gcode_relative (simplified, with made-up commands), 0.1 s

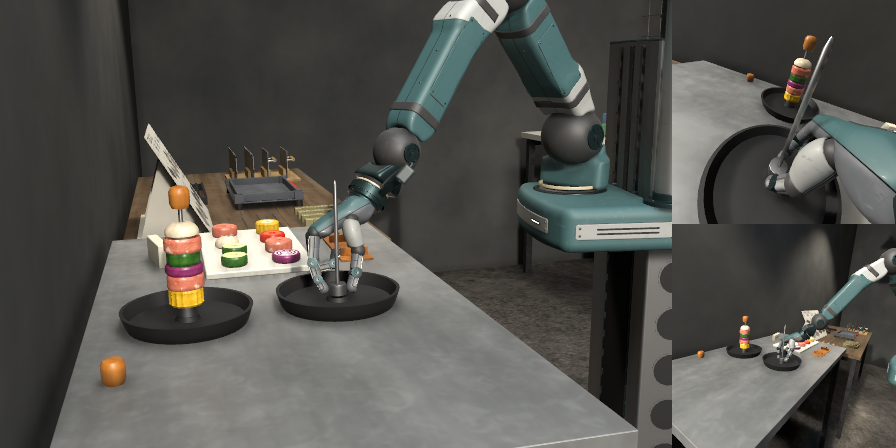R 527 374 879, -4 42 -91, 99 11 0, 15, tips 15 26 125, 16 66 126, 7 44 70. Base. Camera 536 1433 1200, -1 -98 -21, -100 2 -3

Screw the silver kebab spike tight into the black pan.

G91 G1 X0.0 Y0.0 Z0.0 A0.0 B0.0 C0.0 S15.6
M100 (thumb) -5.7 2.0 0.0
M100 (index) 5.4 -1.5 0.0
